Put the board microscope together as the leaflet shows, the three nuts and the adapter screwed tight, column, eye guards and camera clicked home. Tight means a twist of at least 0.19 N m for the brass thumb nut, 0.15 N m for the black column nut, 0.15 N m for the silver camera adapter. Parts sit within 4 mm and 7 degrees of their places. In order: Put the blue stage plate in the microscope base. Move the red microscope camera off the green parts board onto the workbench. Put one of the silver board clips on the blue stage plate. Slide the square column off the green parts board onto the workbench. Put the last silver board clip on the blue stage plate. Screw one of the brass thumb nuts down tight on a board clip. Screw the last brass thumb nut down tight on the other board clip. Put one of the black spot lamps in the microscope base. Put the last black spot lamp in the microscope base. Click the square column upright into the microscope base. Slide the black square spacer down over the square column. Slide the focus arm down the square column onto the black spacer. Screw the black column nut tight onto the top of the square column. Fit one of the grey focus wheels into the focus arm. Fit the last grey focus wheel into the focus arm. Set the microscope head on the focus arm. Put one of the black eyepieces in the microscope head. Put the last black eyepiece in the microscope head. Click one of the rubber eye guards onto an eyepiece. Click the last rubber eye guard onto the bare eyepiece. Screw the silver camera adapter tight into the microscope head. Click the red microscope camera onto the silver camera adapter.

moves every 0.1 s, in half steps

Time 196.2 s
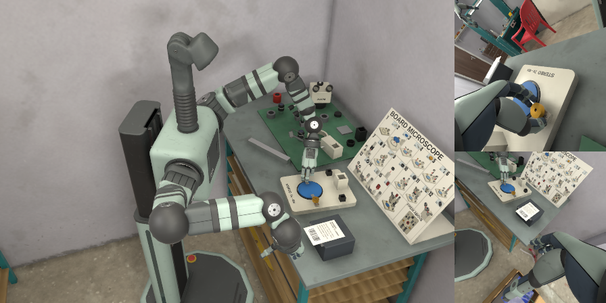C539 R524742430455588515583534544080t513490603i518589604m503590605r489590602e460683407 L566796562501600500519500598031t513483604i520439605m505439605r491466555e542690583

hold
L497498499
hold
L498500501
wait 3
L499498503500498500500
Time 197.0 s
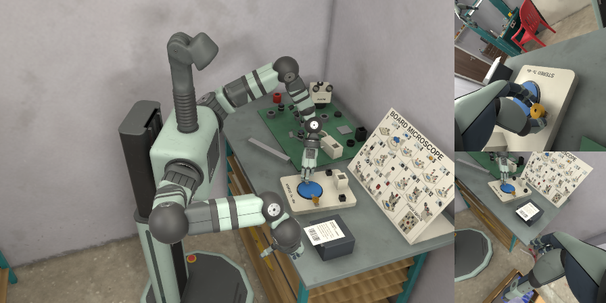C539 R524742430455588515583534544080t513490603i518589604m503590605r489590602e460683407 L566796562501600500519500598031t513483604i520439605m505439605r491466555e542690583

hold
L497500505500496500500
L497500505500492500500
L499500504500490500500
L499498503500492500500
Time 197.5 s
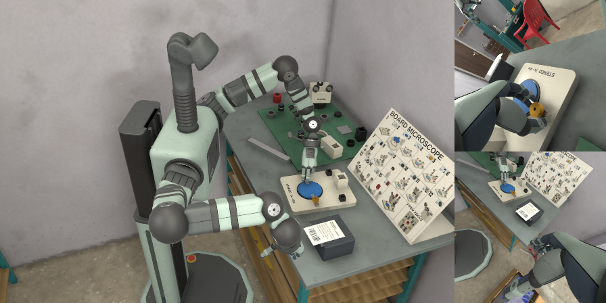C539 R524742430455588515583534544080t513490603i518589604m503590605r489590602e460683407 L566796563501600500513500599031t513483604i520439605m505439605r491466555e542689584

L499498503500492500500
hold
hold
L498500501t500499500i500501500m500501500
L498502501498502501500t500496500i500505500m500505500
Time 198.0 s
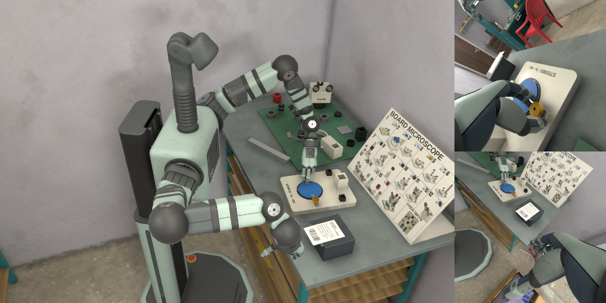C539 R524742430455588515583534544080t513490603i518589604m503590605r489590602e460683407 L566796563501600500510500600031t513483604i520439605m505439605r491466555e541689584

hold
L498500501500502500500t500496500i500504500m500505500
Lt500496500i500505500m500505500
Lt500496500m500505500
Lt500496500i499500500m500499500
L497498503500502500500t500495499i499502499m500503499
